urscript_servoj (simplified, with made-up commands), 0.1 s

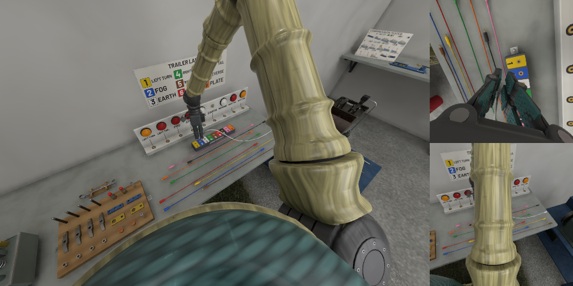R joints 131 9 9 103 -18 -42 129, 694 -212 134, -21 1 -98, 90 -39 -20, 11. Torso joints 701. Base. Head -26 49. Camera 120 -35 746, 59 -29 -75, -44 -90 0
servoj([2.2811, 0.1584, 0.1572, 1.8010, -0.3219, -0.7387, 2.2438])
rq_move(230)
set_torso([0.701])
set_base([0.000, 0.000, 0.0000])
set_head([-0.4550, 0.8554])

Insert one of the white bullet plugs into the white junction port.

servoj([2.2512, -0.0023, 0.0783, 1.7474, -0.3327, -0.7408, 2.3917])
rq_move(254)
set_head([-0.4525, 0.8555])
